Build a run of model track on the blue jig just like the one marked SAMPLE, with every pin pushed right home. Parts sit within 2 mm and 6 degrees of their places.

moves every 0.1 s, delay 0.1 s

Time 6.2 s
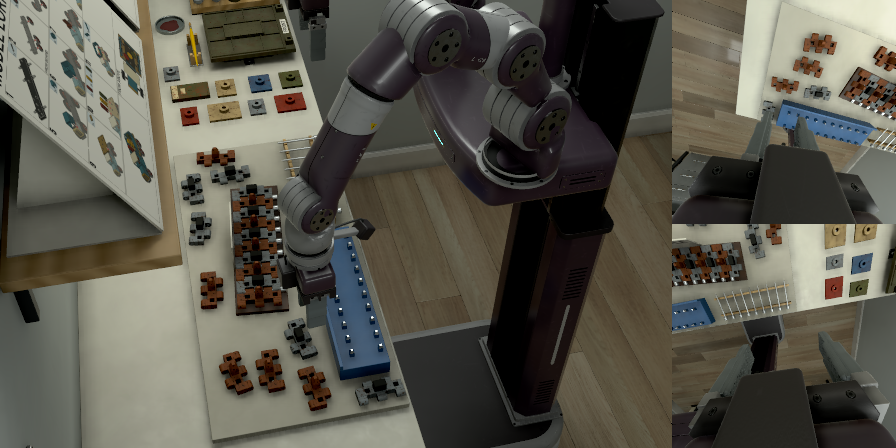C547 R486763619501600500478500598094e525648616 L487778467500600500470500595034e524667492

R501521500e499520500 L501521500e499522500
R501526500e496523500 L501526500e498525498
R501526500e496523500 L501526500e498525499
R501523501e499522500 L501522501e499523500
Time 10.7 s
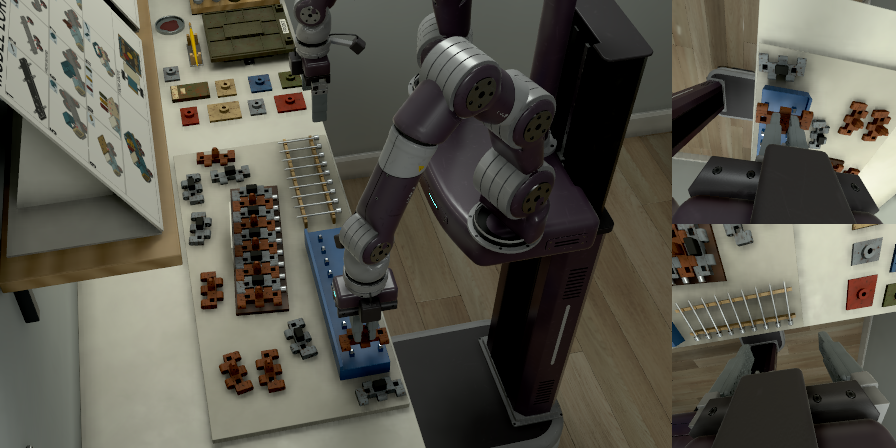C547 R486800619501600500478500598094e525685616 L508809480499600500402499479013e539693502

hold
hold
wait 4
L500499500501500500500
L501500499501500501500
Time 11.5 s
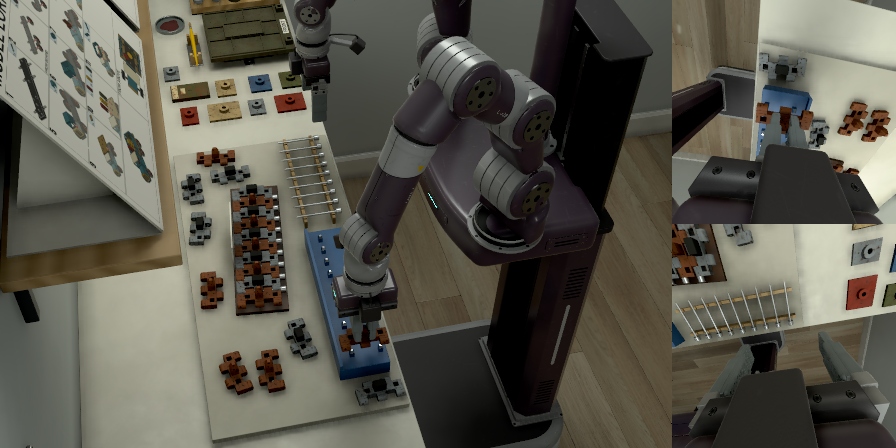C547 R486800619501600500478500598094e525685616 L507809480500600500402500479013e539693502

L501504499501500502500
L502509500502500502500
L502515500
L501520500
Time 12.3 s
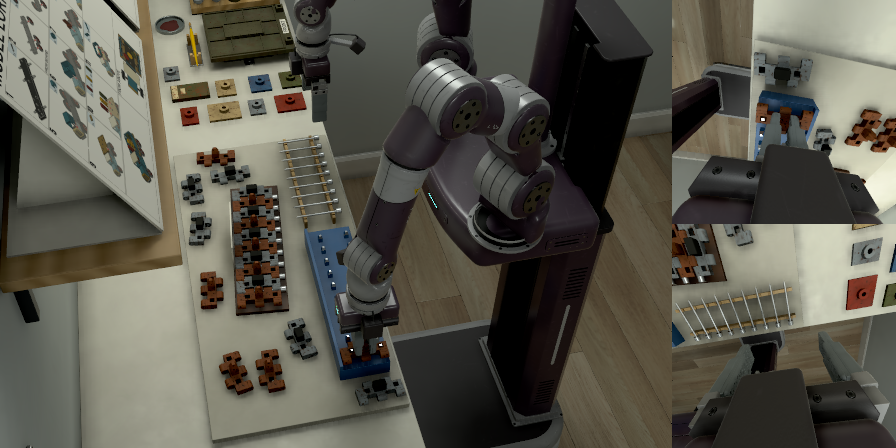C547 R486800619501600500478500598094e525685616 L508818480498600503402498479013e534698497

hold
hold
hold
L501498500
L501491500
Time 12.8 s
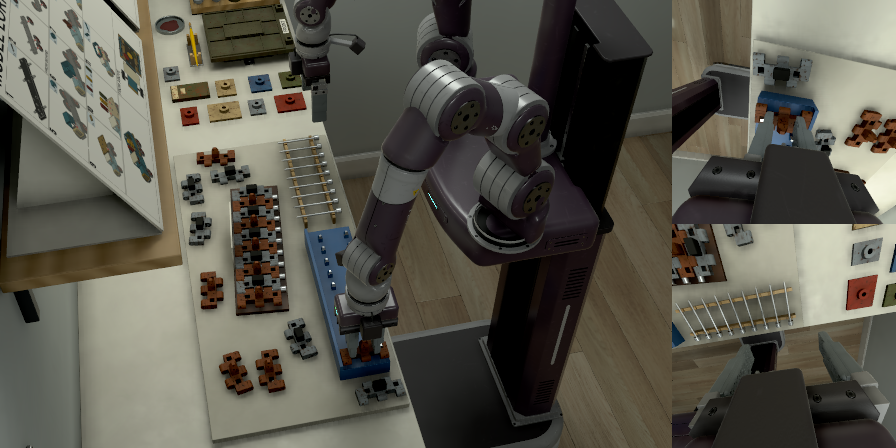C547 R486800619501600500478500598094e525685616 L508818480498600503402498479030e534699497

L502483499
L505478493499499500500
L508480484499498499500
L512498473499496499500
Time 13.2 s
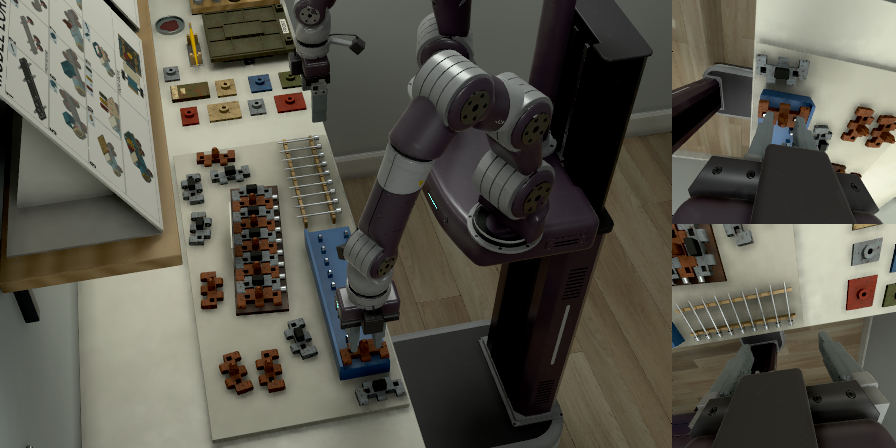C547 R486800619501600500478500598094e525685616 L508813479498600502402498479030e538695499

L515519467499495498504
L512527473499496498500
L507522484
L503512495498499500500
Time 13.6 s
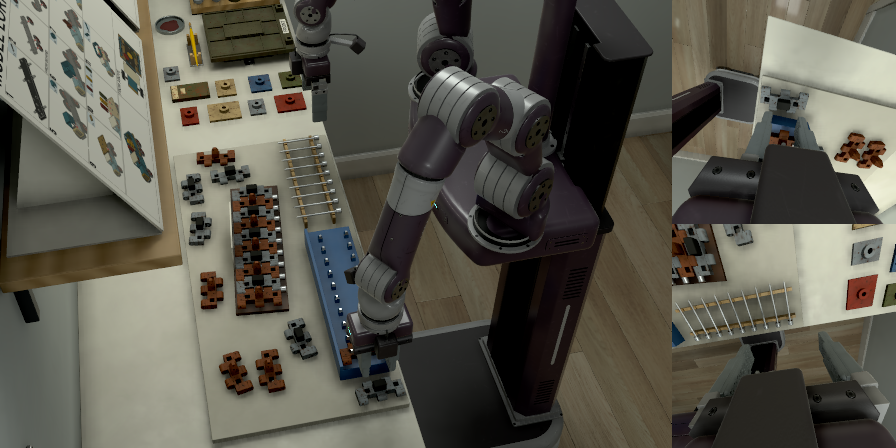C547 R486800619501600500478500598094e525685616 L513817467500600502404500473034e537699491

hold
L502500501499500500500
hold
hold
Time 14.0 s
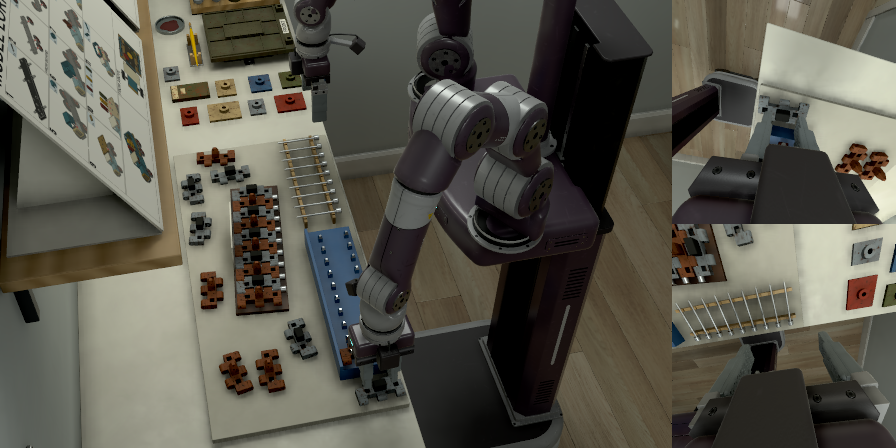C547 R486800619501600500478500598094e525685616 L514820466500600500404500472034e536701489

hold
hold
L501501500
L501504500
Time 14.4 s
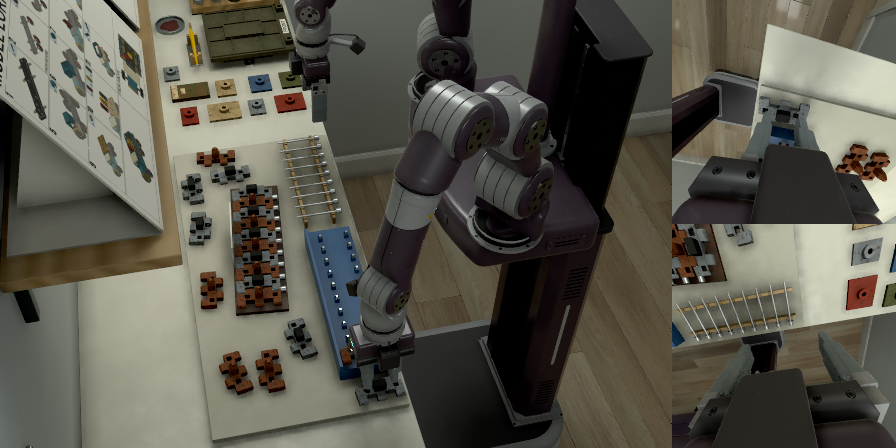C547 R486800619501600500478500598094e525685616 L514820466500600500404500473034e536701489

L501510500
L501515500
L501512500
L501506500
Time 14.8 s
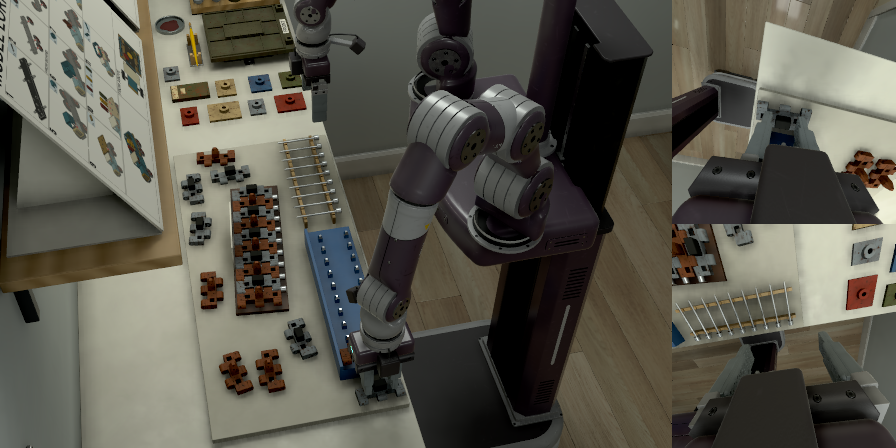C547 R486800619501600500478500598094e525685616 L514825466500600500404500473034e534704487

hold
hold
L501499501500500500466
hold
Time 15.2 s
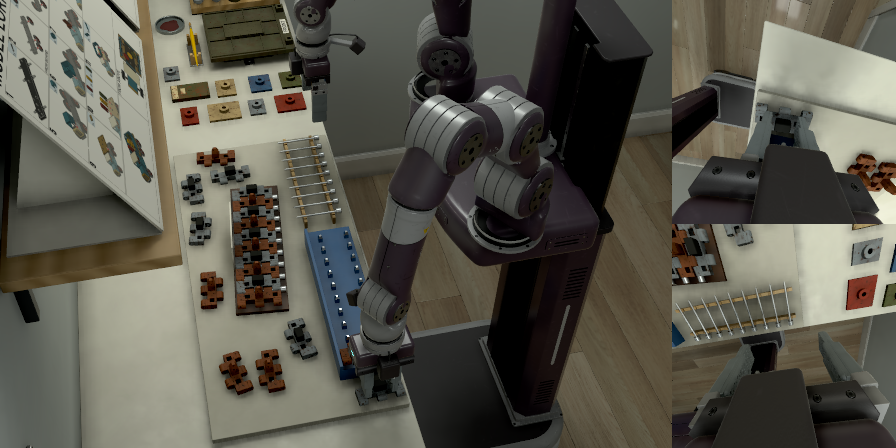C547 R486800619501600500478500598094e525685616 L514826466500600500404500473034e534705486

hold
hold
L500498501
L500491501
L501481501
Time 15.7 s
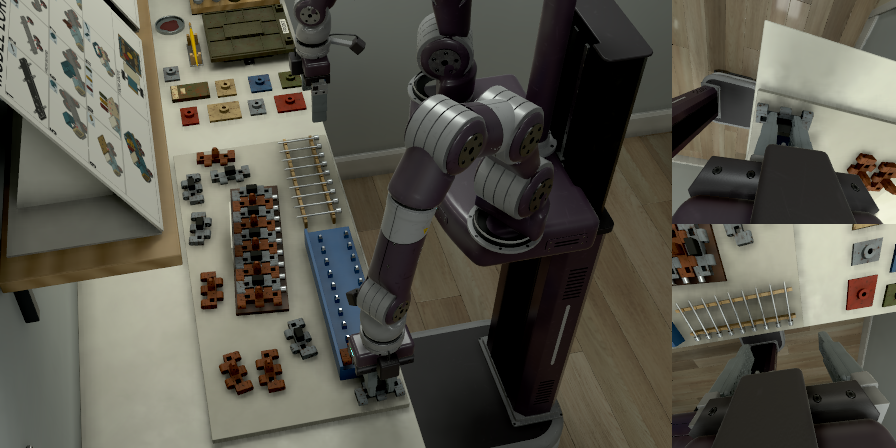C547 R486800619501600500478500598094e525685616 L514826466500600500404500473021e534705486

L501466501
L500456504
L496461516500501500500
L491473528501503500500
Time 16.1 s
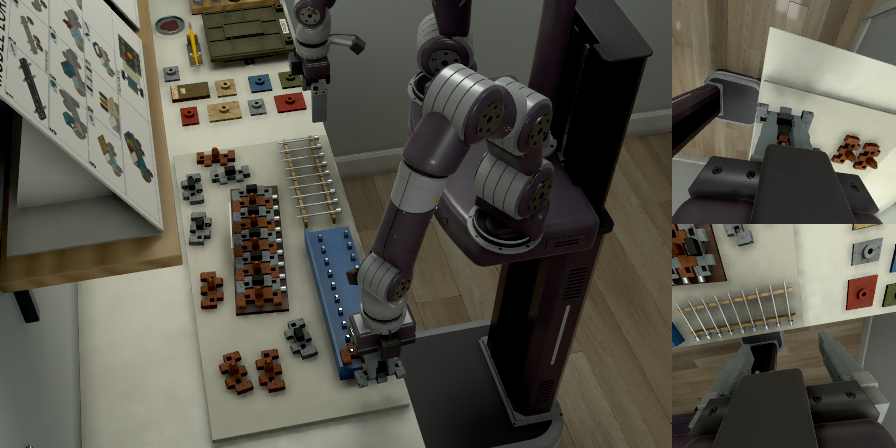C547 R486800619501600500478500598094e525685616 L514812467499600500404499473021e539697492

L486486540501504500500
L484495546501504499500
L487500539501503500500
L491502528501502500500
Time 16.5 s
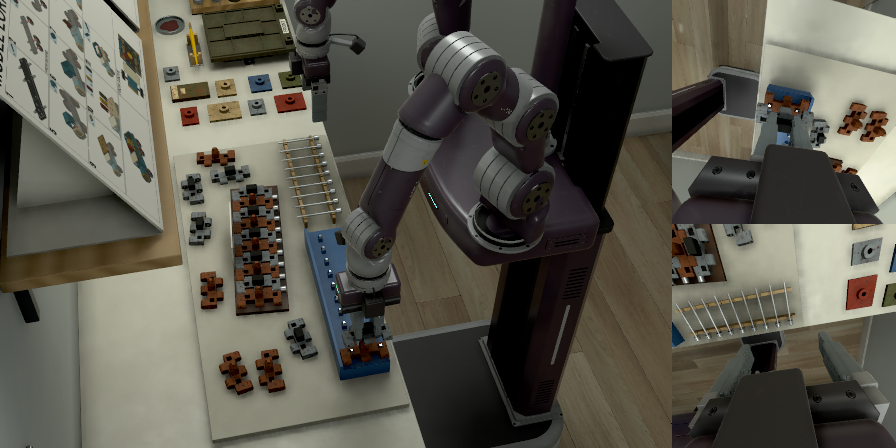C547 R486800619501600500478500598094e525685616 L508807483501600499403500478021e541692503

L496508514
L500512505
L501509500
hold
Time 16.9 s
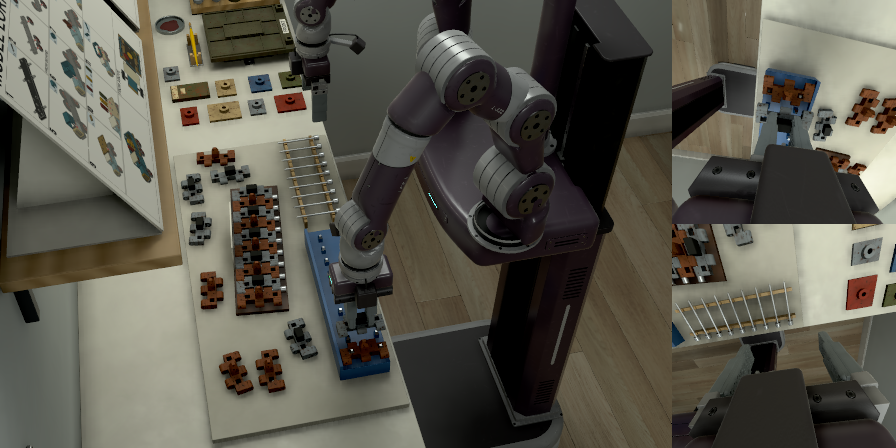C547 R486800619501600500478500598094e525685616 L506810488501600500402501479021e538693505

hold
hold
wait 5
L500503499
L500507499
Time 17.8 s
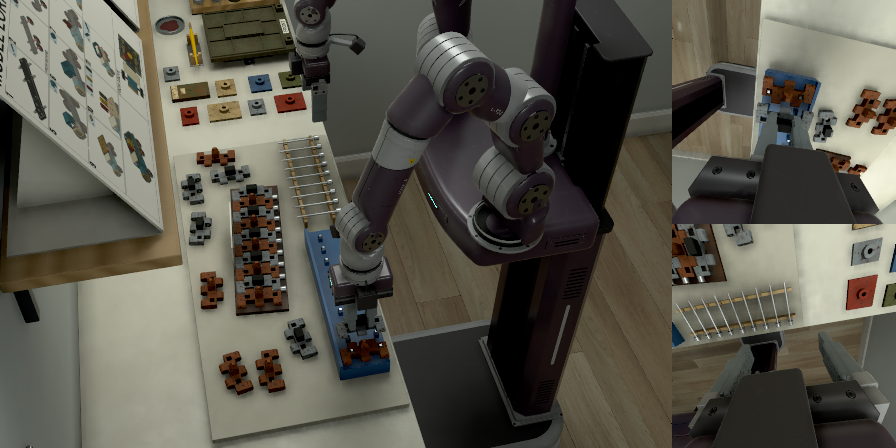C547 R486800619501600500478500598094e525685616 L506811488500600500402500479021e537693505

L501513499
L501516499
L501514500
L501510500
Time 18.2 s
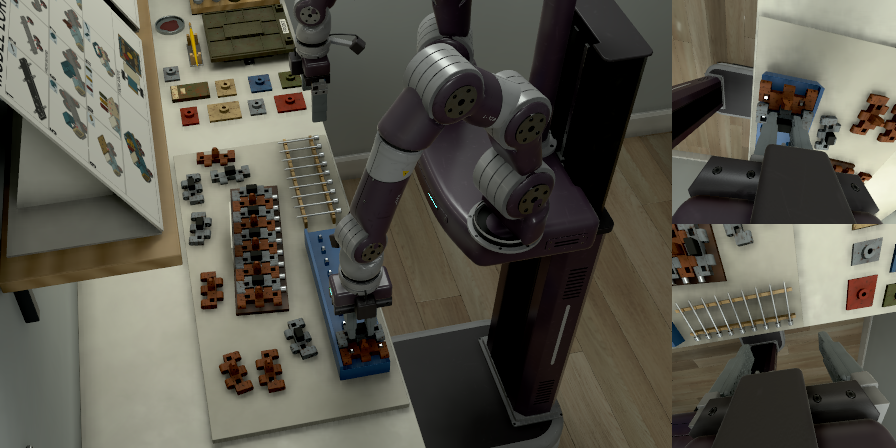C547 R486800619501600500478500598094e525685616 L506817488501600501402501479021e534696503

L500505500
L500501500500501500510
L500500500500501500509
hold
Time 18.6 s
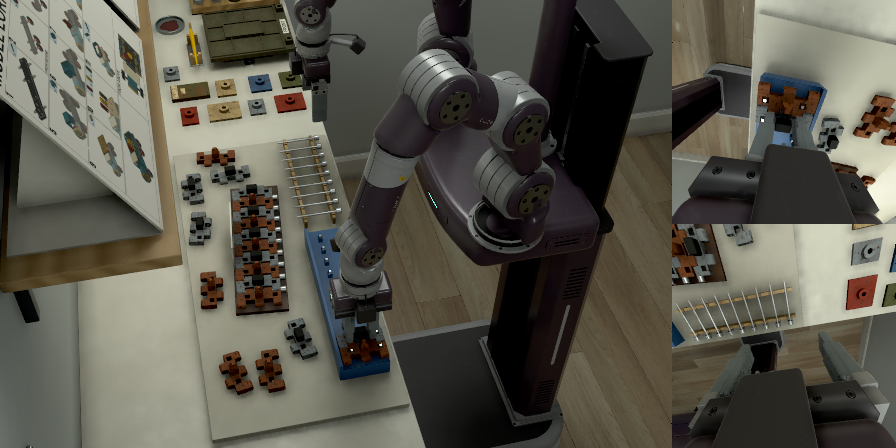C547 R486800619501600500478500598094e525685616 L506819487500600500402500480031e532698502

L501499500
L501497500
L501491500
L500482500
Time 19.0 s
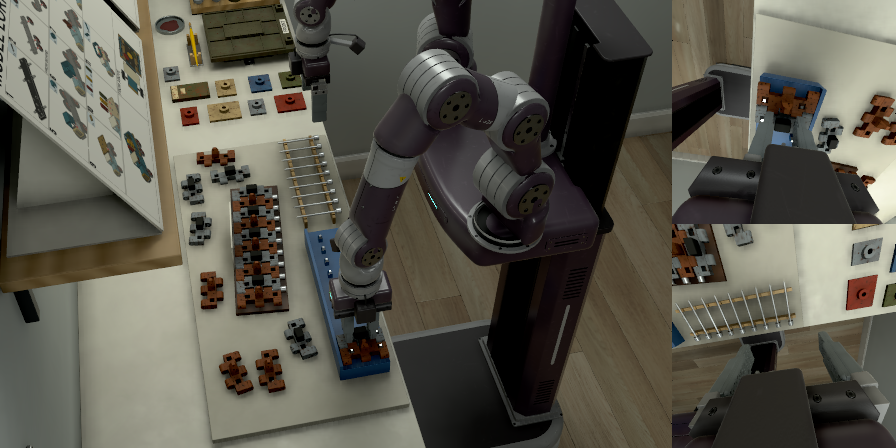C547 R486800619501600500478500598094e525685616 L506818487500600500402500480030e532698502

L498472499
L492466498
L476474493
L459487488500499500504
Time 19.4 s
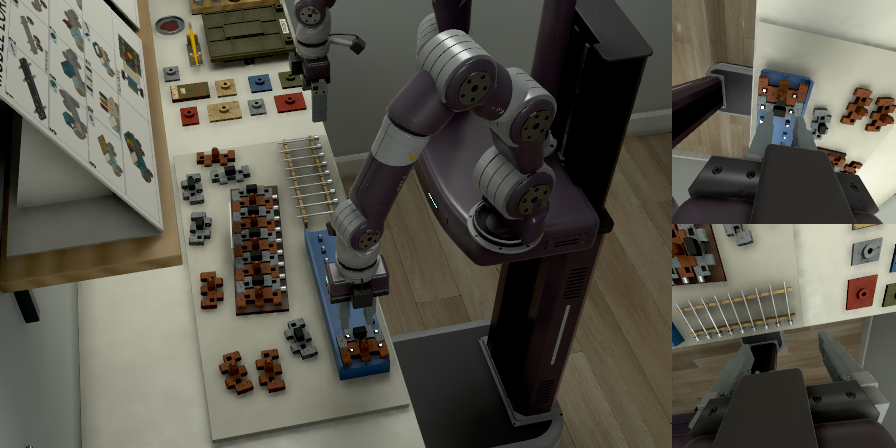C547 R486800619501600500478500598094e525685616 L503806487500600500402500480030e538693505

L443499483
L435506480
L439520481
L448531484
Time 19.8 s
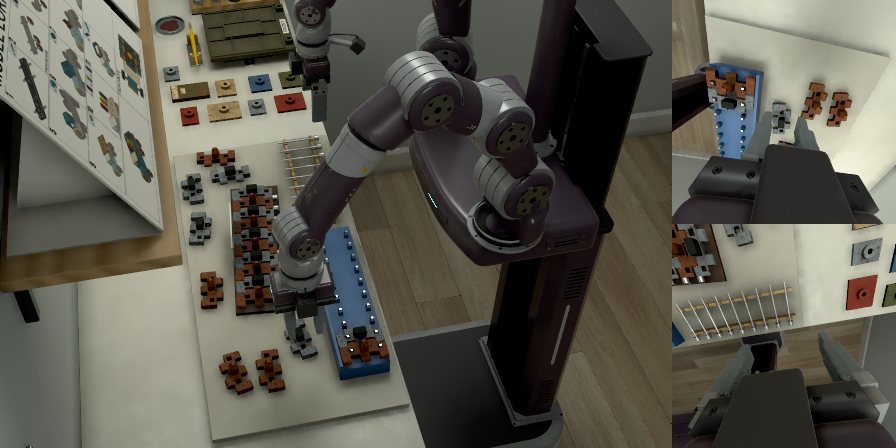C547 R486800619501600500478500598094e525685616 L480807479501600500402501479034e526699502

L467531490
L484523495
L495512499
L499504500
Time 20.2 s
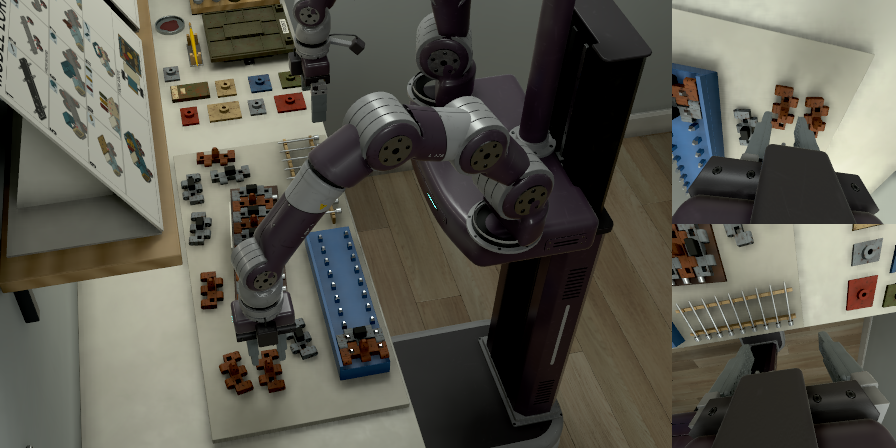C547 R486800619501600500478500598094e525685616 L468818475501600500402501479034e513712497

hold
hold
hold
L501504501
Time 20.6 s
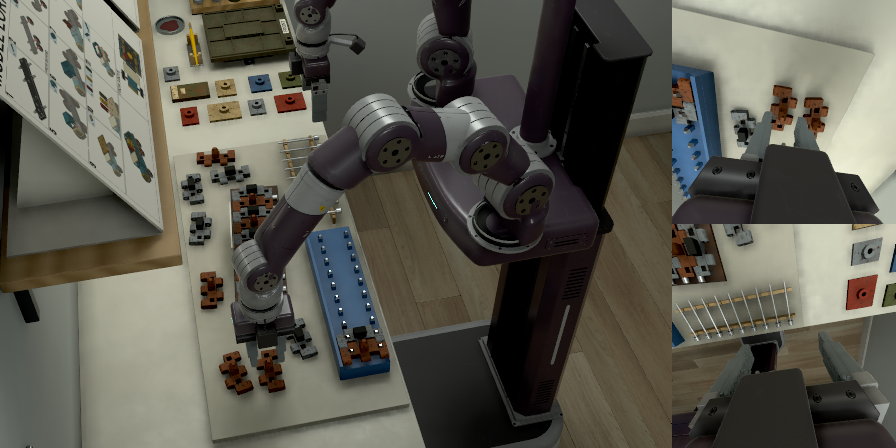C547 R486800619501600500478500598094e525685616 L467819475500600500402500479034e513713496

L502510501
L501515501
L501517500
L501513500
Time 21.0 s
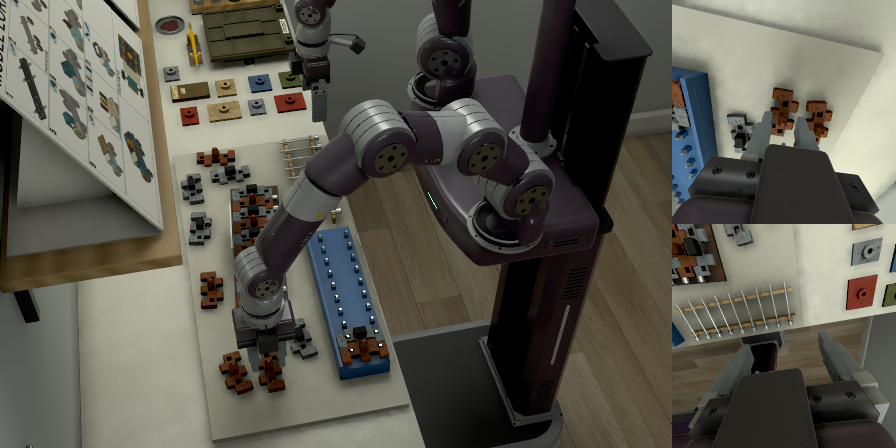C547 R486800619501600500478500598094e525685616 L467823476500600500402500479034e511715496

L500506500500500501466
L501501501
hold
hold
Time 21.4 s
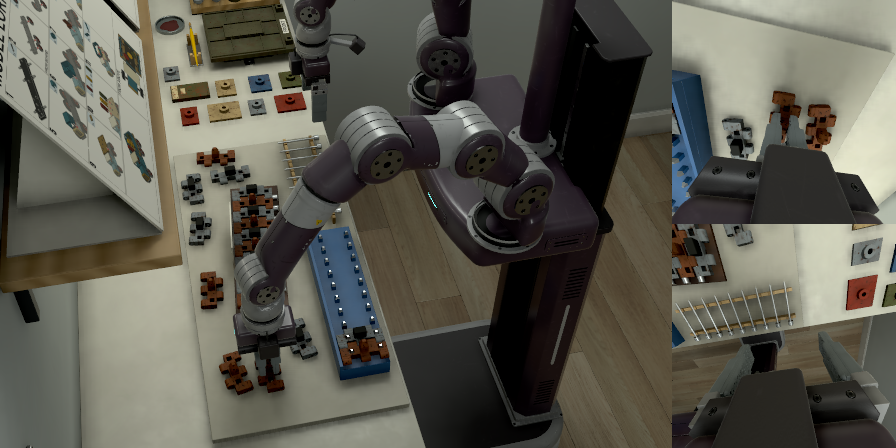C547 R486800619501600500478500598094e525685616 L468826476500600500402500479012e510717495

L500498500
L500491500
L501482500
L504469502500503500500
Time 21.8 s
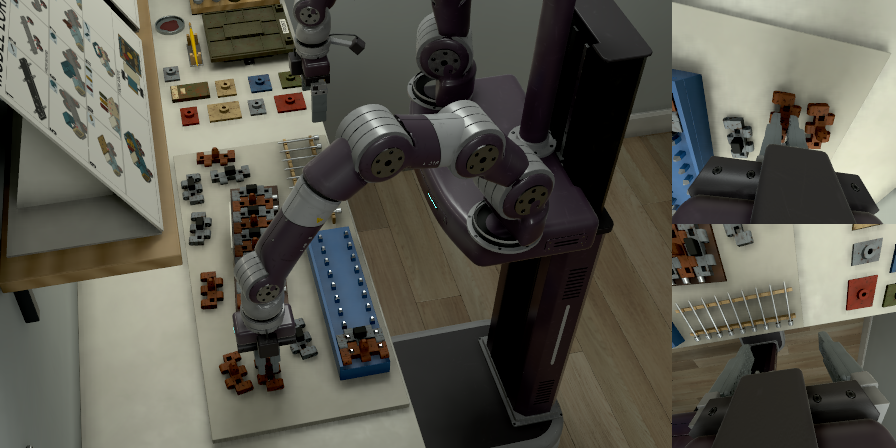C547 R486800619501600500478500598094e525685616 L467824476499600500402500479012e511717495

L508462504500507500500
L516468509500518500500
L526481514500531499500
L537492519500544499500
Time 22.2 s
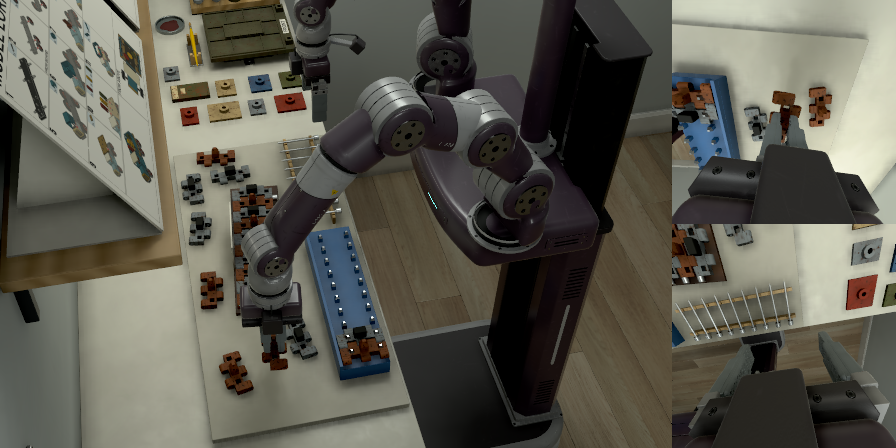C547 R486800619501600500478500598094e525685616 L472812478499600500400499496012e517707499

L545497522500553499500
L548499525501557499500
L548499525501557499500
L545499523500553499500
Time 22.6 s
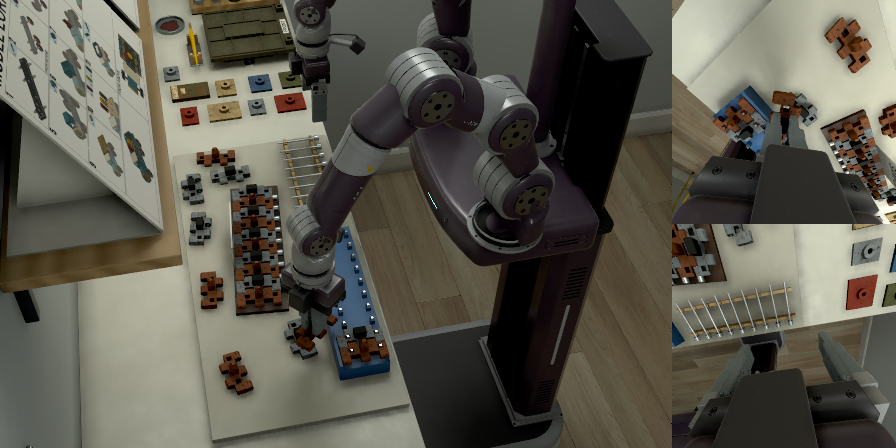C547 R486800619501600500478500598094e525685616 L489811487499600500424499565012e527699504

L540499521500547499500
L529499515500534499500
L518500509501521499500
L509500504501510499500
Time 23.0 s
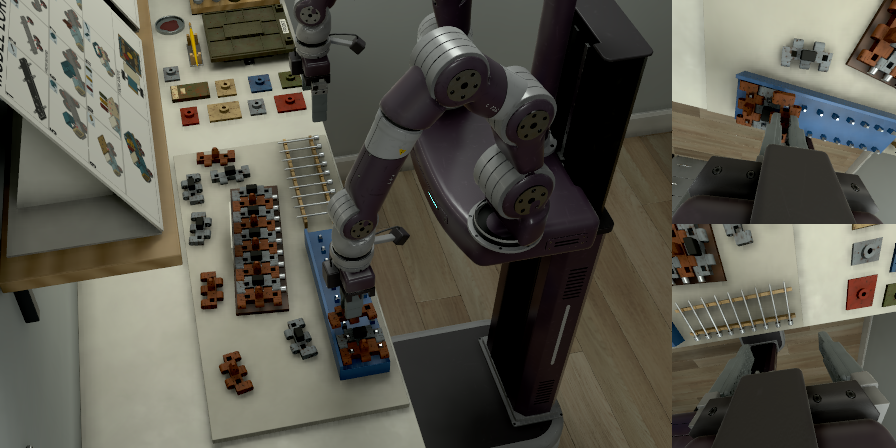C547 R486800619501600500478500598094e525685616 L503810495500600500473500596012e536694508

hold
hold
hold
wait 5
L501503501
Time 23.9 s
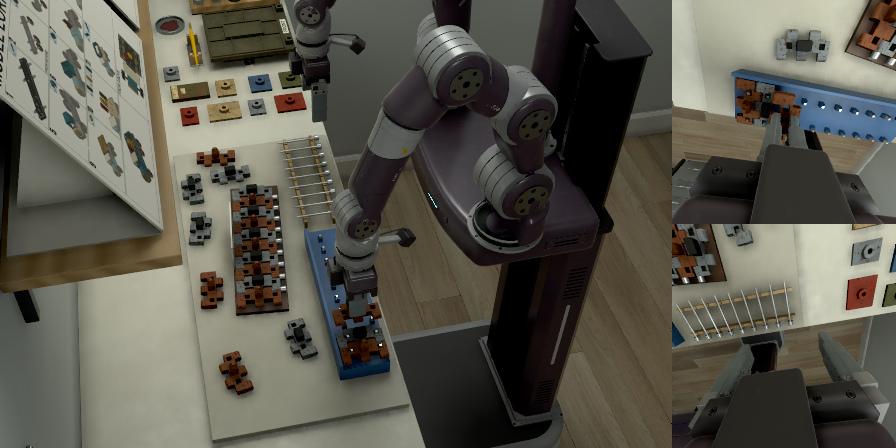C547 R486800619501600500478500598094e525685616 L504811495501600501478499598012e537693509

L501507501
L500513500500501500500
L500516500
L501514500
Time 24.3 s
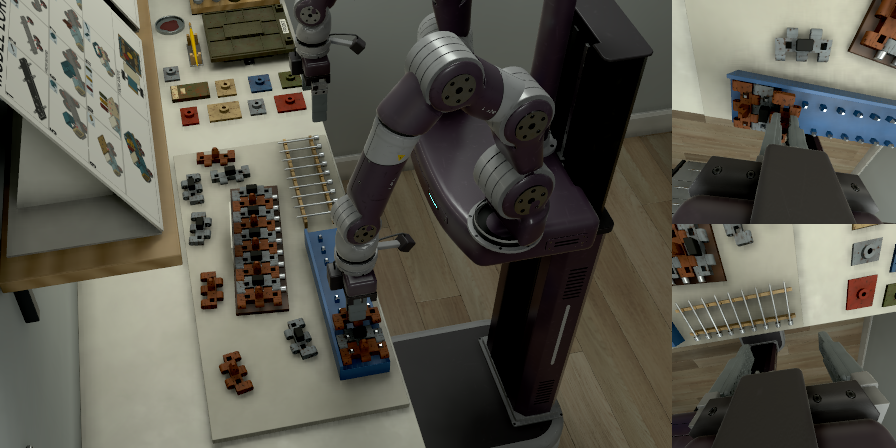C547 R486800619501600500478500598094e525685616 L504815495501600501479499598012e534695508

L501510500
hold
L501501500500500500510
L501499500500500500506
